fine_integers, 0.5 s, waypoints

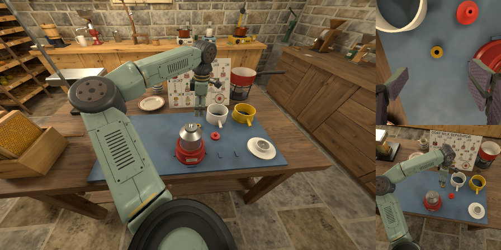R 724 -105 154, -1 0 -100, -99 14 1, 86. Base. Head -5 45. Camera 237 -7 529, 70 -6 -71, -9 -100 0
72417,-10467,15389,20606,-23639,-113,8585,0,0,0,-859,7852

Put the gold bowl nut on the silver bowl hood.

72802,-10694,8991,23829,-20378,41,5021,1,-1,0,-859,7852
